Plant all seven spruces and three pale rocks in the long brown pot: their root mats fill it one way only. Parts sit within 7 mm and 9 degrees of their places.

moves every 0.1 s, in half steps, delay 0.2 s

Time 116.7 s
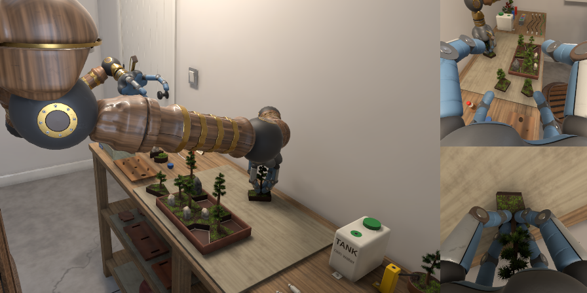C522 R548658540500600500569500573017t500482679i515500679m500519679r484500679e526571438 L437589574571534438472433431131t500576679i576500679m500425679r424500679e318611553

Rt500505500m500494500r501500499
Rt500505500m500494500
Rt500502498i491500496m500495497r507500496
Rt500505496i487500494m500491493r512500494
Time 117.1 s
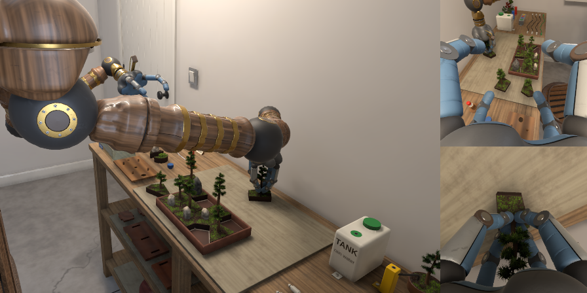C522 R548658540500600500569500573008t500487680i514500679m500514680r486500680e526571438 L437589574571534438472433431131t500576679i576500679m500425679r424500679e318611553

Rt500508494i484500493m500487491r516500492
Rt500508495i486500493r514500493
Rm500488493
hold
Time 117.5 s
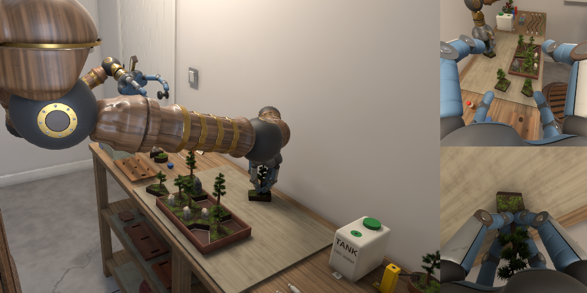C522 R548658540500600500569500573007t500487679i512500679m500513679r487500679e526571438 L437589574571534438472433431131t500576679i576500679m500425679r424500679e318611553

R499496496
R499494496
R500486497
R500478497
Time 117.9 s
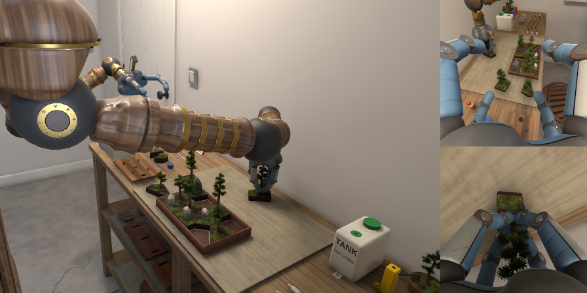C522 R548658539500600500569500573006t500487679i512500679m500513679r487500680e526571438 L437589574571534438472433431131t500576679i576500679m500425679r424500679e318611553

R499466498
R497458497e504474507
R499462496
R500470497
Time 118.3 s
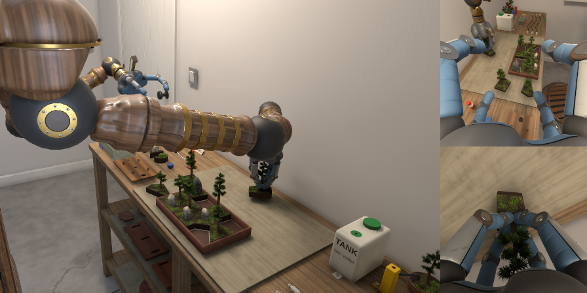C522 R548653540500600500569500573006t500487678i512500679m500513679r487500680e527570437 L437589574571534438472433431131t500576679i576500679m500425679r424500679e318611553

R500482497
hold
R499498496
hold
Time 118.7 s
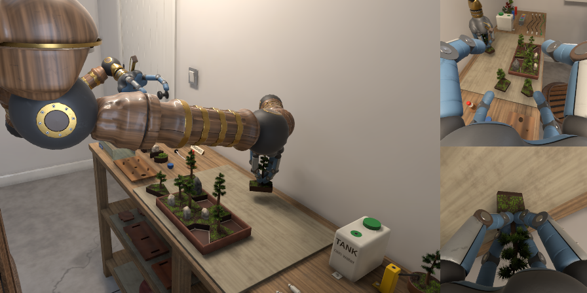C522 R548648540500600500569500573006t500487678i512500679m500513679r487500680e528566437 L437589574571534438472433431131t500576679i576500679m500425679r424500679e318611553

R499496496
R497482497500494500500
R499464498500488500500
R500442497500482500500
R499426496501476502500
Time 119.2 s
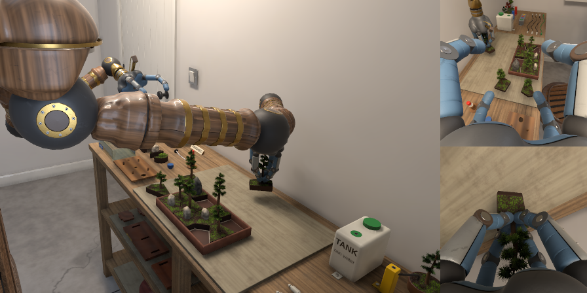C522 R548645540500600500566500575006t500487678i512500679m500513678r487500680e528565437 L437589574571534438472433431131t500576679i576500679m500425679r424500679e318611553

R499410496501466502500e507452502
R496400493500458500500i487499493r515501492e507446505
R492396481500452500500e512446492
R483404467498448501500e516452479
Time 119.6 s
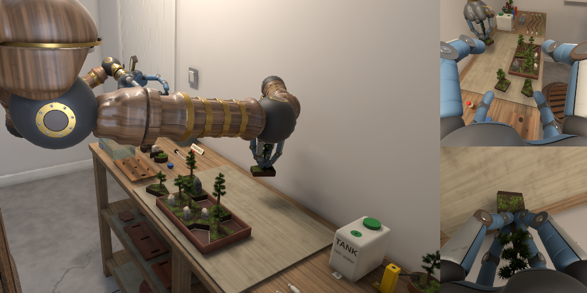C522 R548625539500600500544499590006t500487678i512500679m500513678r487500680e532554435 L437589574571534438472433431131t500576679i576500679m500425679r424500679e318611553

R473422444498446501500e524468457
R462444424498444501500e529484439
R458466413500444503500e530494427
R454488408500442503500e527504427
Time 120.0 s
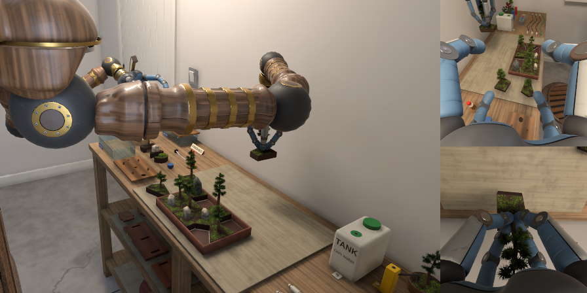C522 R543609531500600501509499600006t500487678i512500679m500513678r487500680e536547427 L437588574571534438472433431131t500576679i576500679m500425679r424500679e318611553

R452496409498442501500e523508425
R451502408498442501500e518510432
R452500409497442503500e516508429
R453504407497442503500e513510429
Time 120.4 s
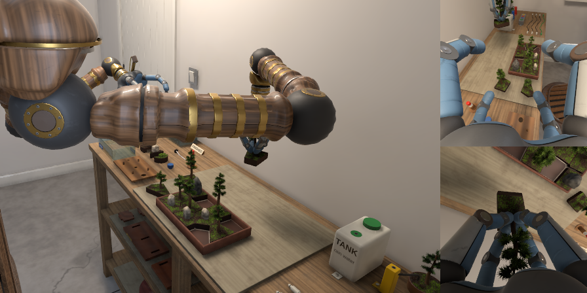C522 R533606511501600501465499594006t500487678i512500679m500513678r487500680e543547409 L437589574571534438472433431131t500576679i576500679m500425679r424500679e318611553

R454518408498442504500e509522433
R456532414500442503500e506526432
R463558429498444501500e502536446
R472580448498448501500e498546460
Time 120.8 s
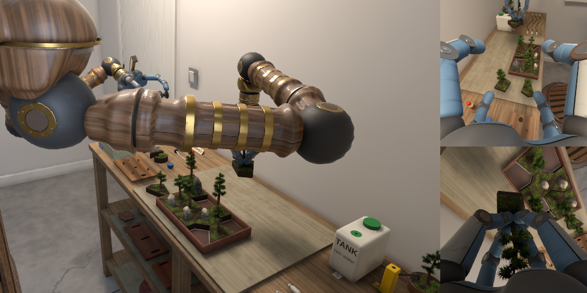C522 R522609491500600501427499569006t500487678i512500679m500513678r487500680e546549392 L437589574571534438472433431131t500576679i576500679m500425679r424500679e318611553

R483594470500450503500e493552477
R493598485498452501500e492552491
R496590493498460501500e493542498
R497576497500470500500t500508495i488499494m499489494e494532500
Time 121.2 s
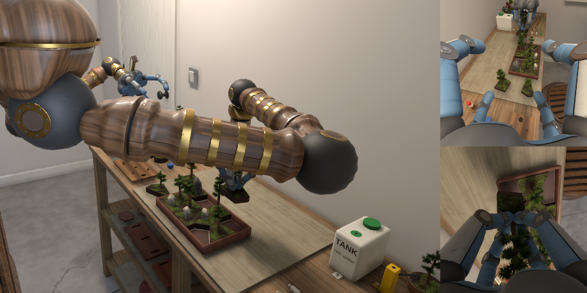C522 R517630482499600500405499530006t500487678i512500679m500513678r487500680e545561381 L437589574571534438472433431131t500576679i576500679m500425679r424500679e318611553

R499558496502478499500e494526500
R499544496502484499500e496522501
R500532497500488500500e497516503
R499524496500492500500e497512503
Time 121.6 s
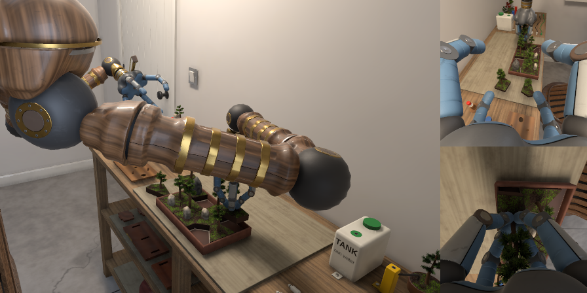C522 R517644482499600500401499512006t500487678i512500680m500513679r487500680e544566381 L437589574571534438472433431131t500576679i576500679m500425679r424500679e318611553

R499510498e498506501
R499502498e500502500
hold
hold
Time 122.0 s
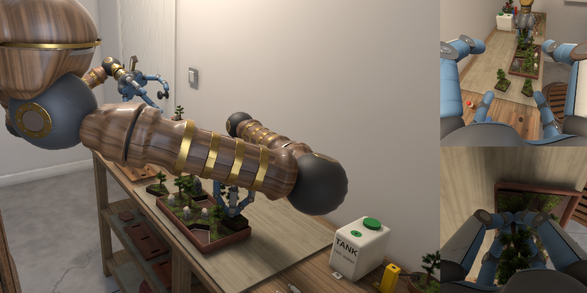C522 R517648482499600500400499507006t500487678i512500680m500513679r487500680e543569381 L437589574571534438472433431131t500576679i576500679m500425679r424500679e318611553

hold
R502500496501498502500
R502502496
R502506496
R500508497
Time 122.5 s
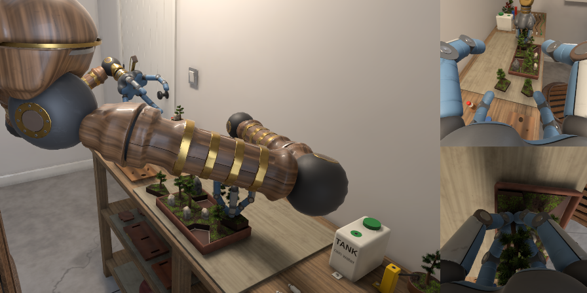C522 R517649482498600500400498507006t500487678i512500680m500513679r487500680e543569381 L437589574571534438472433431131t500576679i576500679m500425679r424500679e318611553

R500508497
R500506497
R499508496
R497508497
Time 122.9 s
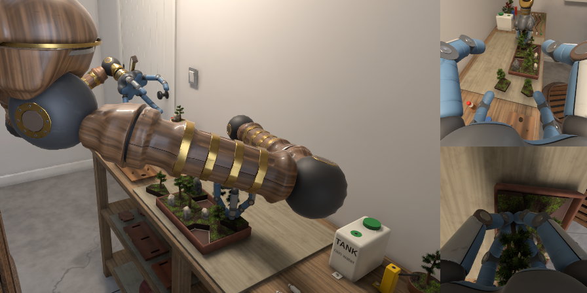C522 R517651482498600500400498507006t500487678i512500680m500513679r487500680e543570380 L437589574571534438472433431131t500576679i576500679m500425679r424500679e318611553

R499508498
R500508497
R500508497
R500508497
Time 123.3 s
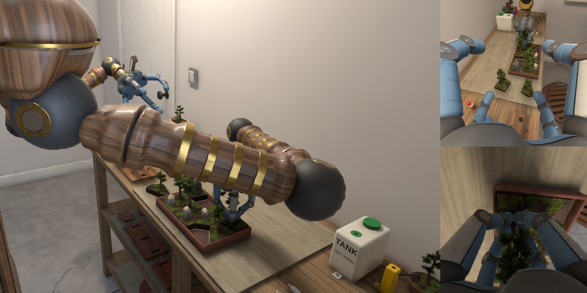C522 R517653482498600500400498507006t500487678i512500680m500513679r487500680e542571380 L437589574571534438472433431131t500576679i576500679m500425679r424500679e318611553

R499508498
R497508497
R499504496
hold
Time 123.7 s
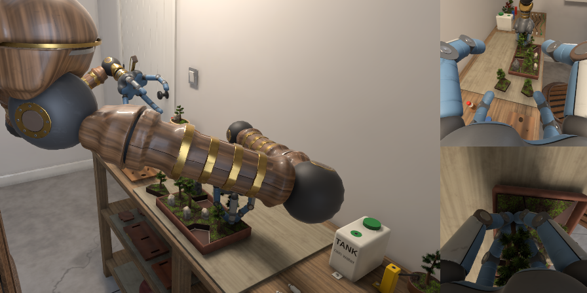C522 R517655482498600500400498507006t500487678i512500680m500513679r487500680e542573380 L437589574571534438472433431131t500576679i576500679m500425679r424500679e318611553

hold
R500498497
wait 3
Rt500505497i493499496m500493496r509501495
R497502497t500501499i499500499m500499499r502500499
Rt500499500i501500500m500501500r499500500
Rt500499500i501500500m500502500r498500500
R500502497t500498500i502500500m500502500r498500500
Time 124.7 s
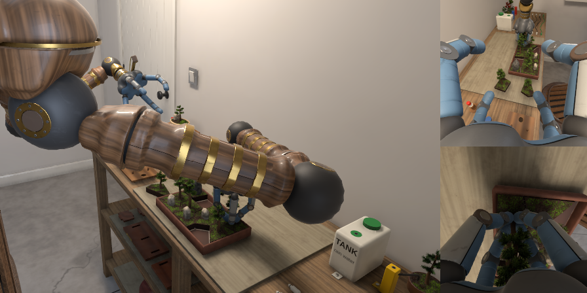C522 R517655482498600500400498507007t500486678i512500680m500513679r486500680e542573380 L437589574571534438472433431131t500576679i576500679m500425679r424500679e318611553

Rt500498500i503500500m500503500r498500500
Rt500492500i510500499m500507500r491500499
Rt500487500i514500499m500512500r487500499
Rt500484500i517500499m500516500r484500499
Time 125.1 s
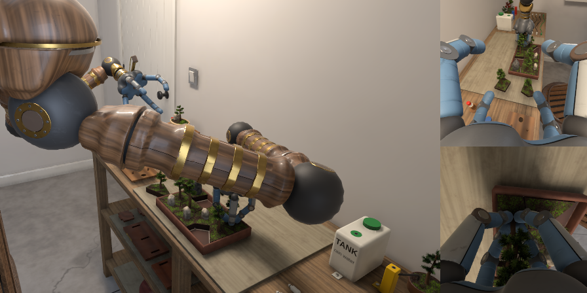C522 R517656482498600500400498507012t500484678i515500680m500515679r484499680e542573380 L437589574571534438472433431131t500576679i576500679m500425679r424500679e318611553

Rt500489500i512500500
hold
hold
hold
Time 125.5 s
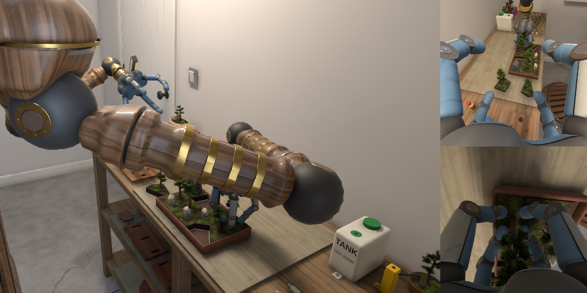C522 R517656482498600500400498507043t500468678i531500678m500531678r469499679e542573380 L437589574571534438472433431131t500576679i576500679m500425679r424500679e318611553

R500496497
R499494498
R497494497
R497494497
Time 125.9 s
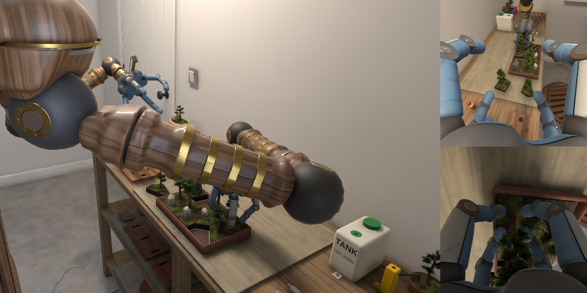C522 R517655482498600500400498507046t500467678i533500679m500532679r467499679e542573380 L437589574571534438472433431131t500576679i576500679m500425679r424500679e318611553

R500494497
R500494497
R499494498
R499494498
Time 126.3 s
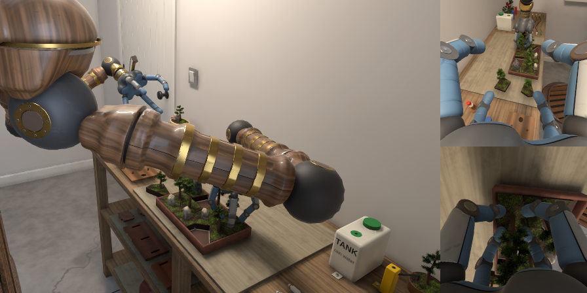C522 R517654482498600500400498507046t500467678i533500679m500532679r467499679e542573380 L437589574571534438472433431131t500576679i576500679m500425679r424500679e318611553

R499494498
hold
hold
R499492498t500498500i503500500m500503500r498501500 L506496482510502499500t500499500i498500500m500501500r501500500
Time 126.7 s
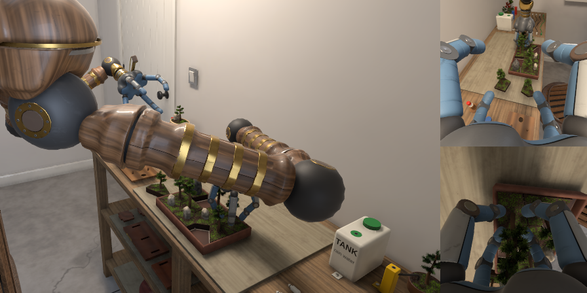C522 R517653482498600500400498507046t500467678i533500679m500532679r467499679e542572381 L437589574571534438472433431131t500576679i576500679m500425679r424500679e318611553

R497486500t500492500i508500500m500508500r492501500 L512496464520506499500t500493500i493500500m500507500r507500500
R497484500t500487500i513500500m500513500r487500500 L519496448530512498500t500489500i488500500m500511500r512500500
R499486498r489500500 L524498435540516498500t500489500i488500500m500511500r512500500
R500486497 L527502430548520498500t500488500i488500500m500512500r512500500e509476526
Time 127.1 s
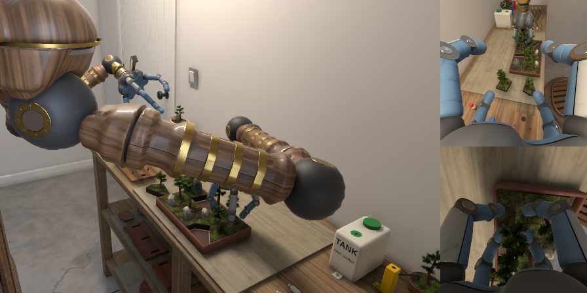C522 R517651482498600500400498507055t500463678i537500679m500537678r463500679e542571381 L438589569569540440469441425125t500572679i573500679m500428679r427500679e318611554

R500486497 L527506433551524499500t500488500i488500500m500512500r512500500e511466535
R499486498 L524510438551528501500t500487500i488500500m500513500r512500500e519466539
R499482498 L522516442549530503500t500493500i488500500m500512500r512500500e526466541
R500466497 L520524446547532503500t500494500i495500500m500506500r506500500e532466541
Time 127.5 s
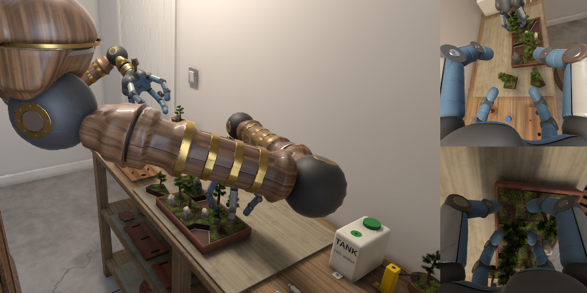C522 R517648482498600500400498507072t500454678i546500679m500545679r454500679e543570381 L444591555560560448455472415096t500557679i558500679m500442679r442500679e320606559

R500450497501502502500 L518530450545534504500t500496500i495500500m500505500r505500500e536466540
R499442496505514503500 L515536456544538505500t500495499i497500499m500505498r504500499e542462540
R499440496510530505500 L515540461543540508500t500498500i498500500m500502500r502500500
R500432494512544508500 L514544467542540509500i499500500
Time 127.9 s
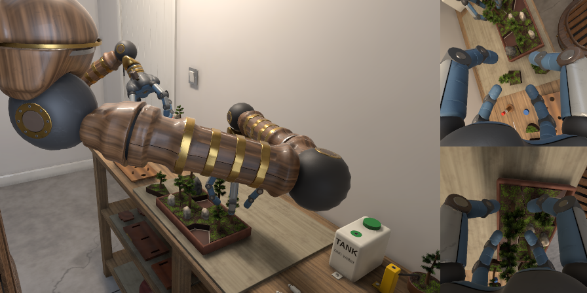C522 R517640483498600501400498509072t500454678i546500679m500546679r454500679e544567381 L448598545547579460434501425078t500549679i550500679m500451679r451500679e326599567

R502426496513552512500t500497500i504500500m500504500r497500500e500494463 L511548473537540510500t500501500
R500426494514554514500t500491500i509500500m500509500r491500500 L508554478536542512500
R500430494513556515500t500486500i514500500m500514500r486500500 L506556482536544514500
R501434492513556518500t500483500i517500500m500517500r482500500 L504560486533544517500e560460531
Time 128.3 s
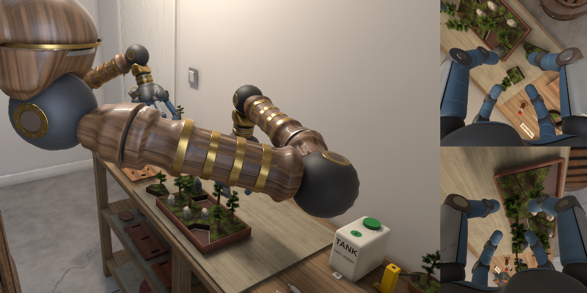C522 R517624482493599512410489542075t500452678i547500679m500547679r453500679e544565373 L450609539530592474413514452076t500548679i548500679m500452679r452500679e336591575

R504438489512554521500t500482500i519500500m500519500r481500500 L504564492531544518500e561456529
R506442485512554521500t500484500i518500500m500518500r482500500 L502564496527542519500e557436533
R507444481512554524500 L502562496521538519500e559438529
R509448474511552525500 L500550497514528514500e547466515
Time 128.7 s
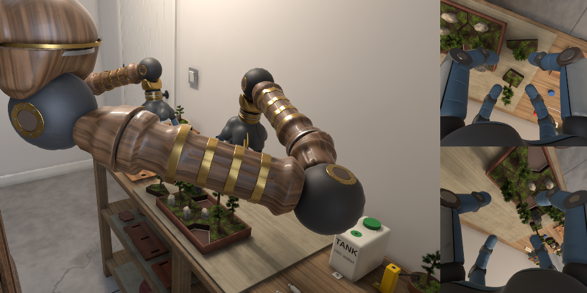C522 R517608481488595528443470577120t500430679i569500679m500569679r430500679e542567361 L451626537509599492401508493077t500548679i548500679m500452679r452500679e352579583

R511454470510550528500t500498500 L499538496509518508500
R514458467509550529500 L497520497505510503500
R516462463507550530500e476526444 L499504498
R518468459507548533500e471530438
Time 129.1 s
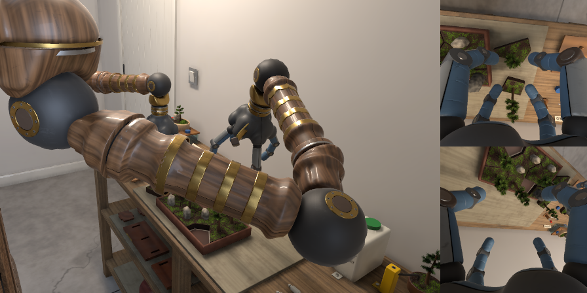C522 R520598476483590540480457588132t500425679i576500679m500576679r424500679e539570352 L451635537501600500400501509077t500548679i548500679m500452679r452500679e358574585

R518474456508546535500e465534440
R521478454507546536500
R521484451505544537500
R521488451504544539500
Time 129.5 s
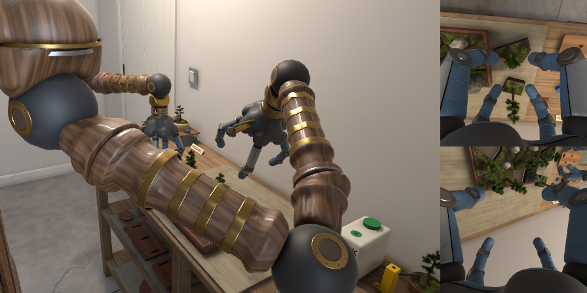C522 R524591467479582553525453584132t500424679i576500679m500576679r424500679e532577338 L451635537501600500400501510077t500548679i548500679m500452679r452500679e359574585

R521492451505542540500
R523496449504540541500e452538452
R521500448502540543500e451534455
R521500448502538546500e451536460
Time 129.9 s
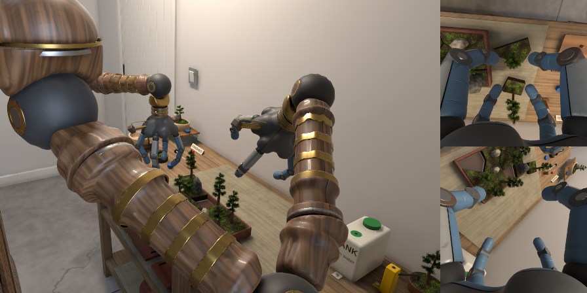C522 R529589456475573564565464567132t500424679i576500679m500576679r424500679e521586325 L451635537501600500400501509077t500548679i548500679m500452679r452500679e359575585

R524500448503536547500e450536466
R526500447502534546500e450530466
R524502445500532547500
R523502444500530550500
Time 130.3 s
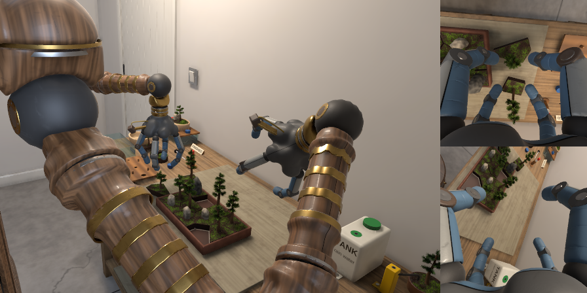C522 R535589445471561574590491543132t500424679i576500679m500576679r424500679e509594315 L451635537501600500400501509077t500548679i548500679m500452679r452500679e359575585

R526502441500530550500
R526500438500528552500e461512475
R527500436500526552500e467506476
R528502434499522548500e472504479
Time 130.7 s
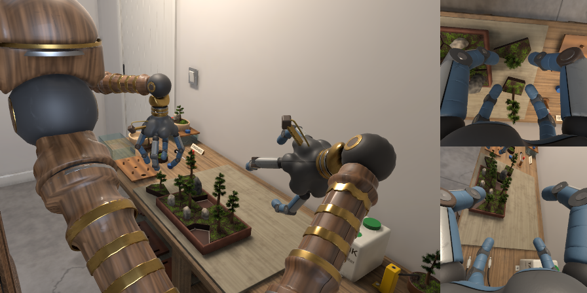C522 R541589432468549581594528520132t500424679i576500679m500576679r424500679e498601309 L451635537501600500400501509077t500548679i548500679m500452679r452500679e359575585

R526500438498518544500e479500484
R523500449498514535500e487496488
R516500463499508524500e492496491
R507498481499504511500
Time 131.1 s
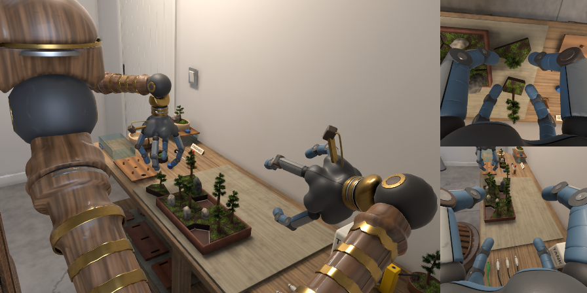C522 R547589418466537587580560505132t500424679i576500679m500576679r424500679e490602304 L451635537501600500400501509077t500548679i548500679m500452679r452500679e359575585

hold
hold
hold
hold
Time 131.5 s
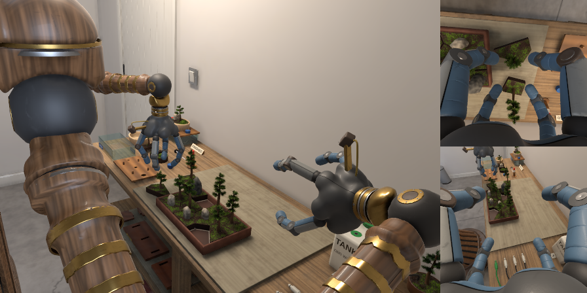C522 R549589414466534588574567503132t500424679i576500679m500576679r424500679e489601302 L451635537501600500400501509077t500548679i548500679m500452679r452500679e359575585

hold
R496498501 L496500501
R494498502
L496500501
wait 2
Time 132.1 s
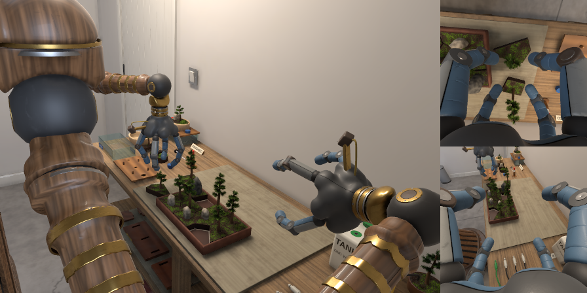C522 R549589415466534588575566503132t500424679i576500679m500576679r424500679e489601302 L451635537501600500400501509077t500548679i548500679m500452679r452500679e358575585

hold
L497520500
L497546500
L497566503
L496576501e497530487
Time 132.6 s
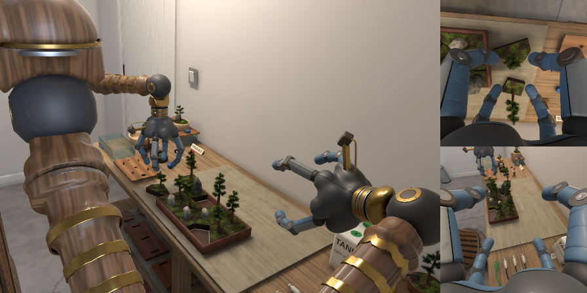C522 R549589415466534588575566503132t500424679i576500679m500576679r424500679e489601302 L451637537500600500400501509077t500548679i548500679m500452679r452500679e358576585

L497568500
L497554500t500497500i498500500m500504499r503500500
L497540500t500495500i496500500m500506499r506500500
L497528500t500495500i496500500
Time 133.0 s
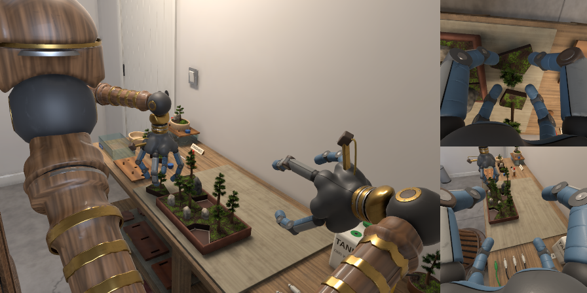C522 R549589415466534588575566503132t500424679i576500679m500576679r424500679e489601302 L451654537500600500400500510076t500548679i548500679m500452679r452500679e356584582

L497514500t500495500i496500500m500505500r506500500
L497504500t500495500i496500500m500504500r506500500
Lt500495500i496500500m500504500r506500500
Lt500495500i496500500m500505500r506500500
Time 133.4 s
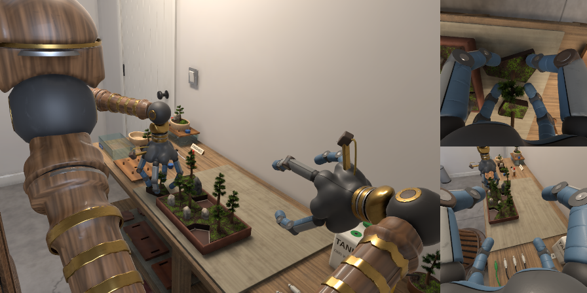C522 R549589415466534588575566503132t500424679i576500679m500576679r424500679e489601302 L451659537500600500400500509065t500543679i544500679m500458678r458500679e355586581

Lt500495500i496500500r506500500
Lt500495500i496500500m500504500r506500500
Lt500495500i496500500m500505500r506500500
Lt500495500i496500500r506500500
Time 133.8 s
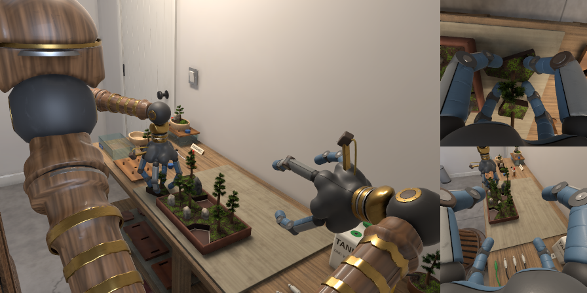C522 R549589415466534588575566503132t500424679i576500679m500576679r424500679e489601302 L451659537501600500400501509054t500537679i540500679m500463679r465500679e355586581

Lt500495500i496500500m500505500r506500499
Lt500495500i496500500m500505500r506500499
Lt500495500i495500500m500505500r506500500
Lt500495500i495500500m500505500r505500500
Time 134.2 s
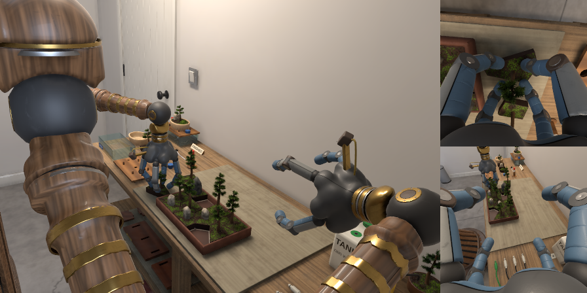C522 R549589415466534588575566503132t500424679i576500679m500576679r424500679e489601302 L451659537501600500400501509043t500530679i535500679m500467679r472500679e355586581

Lt500495500i495500500m500505500r505500500
Lt500495500i495500500m500505500r506500500
Lt500495500i495500500m500505500r505500500
Lt500495500i495500500m500505500r505500500
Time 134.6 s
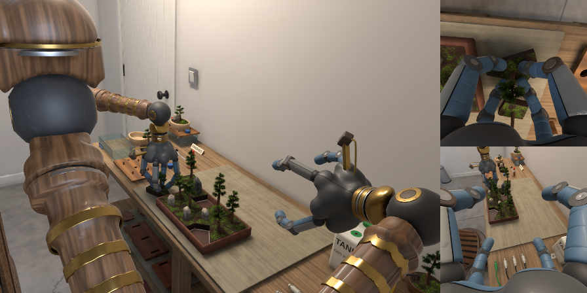C522 R549589415466534588575566503132t500424679i576500679m500576679r424500679e489601302 L451659537501600500400501509030t500524679i530500679m500474679r478500679e355586581

Lt500495500i495500500m500505500r506500500
Lt500495500i495500500m500505500r506500500
Lt500495500i495500500m500505500r506500500
Lt500494500i495500500m500506500r506500500
